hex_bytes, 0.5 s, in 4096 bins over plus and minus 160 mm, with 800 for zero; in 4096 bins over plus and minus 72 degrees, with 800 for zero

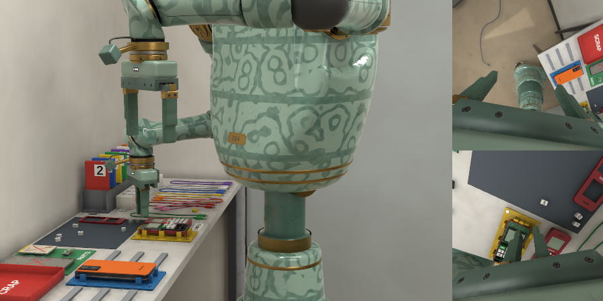R -229 441 1694, -1 100 0, -47 0 88, 21. L -130 143 1082, 0 100 0, -61 0 79, 110. Base. Camera 503, 0 16 99, 100 0 0

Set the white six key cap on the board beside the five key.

9DE9D99357FC7FDB3ECF1800800800800800800000800800800
